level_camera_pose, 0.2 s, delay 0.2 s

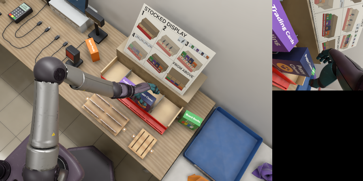R 141 1097 370, 59 71 -38, 62 -9 78, 70, tips 15 4 125, 21 89 126, 4 89 125, -13 90 121, -28 91 108. Base. Camera 1322, 6 94 35, 100 -7 0
R535774343559571462562491578070t500500500i500500500m500500500r500500500l500500500 B500500500

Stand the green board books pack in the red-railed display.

R554779324563571468558485580070l501500501
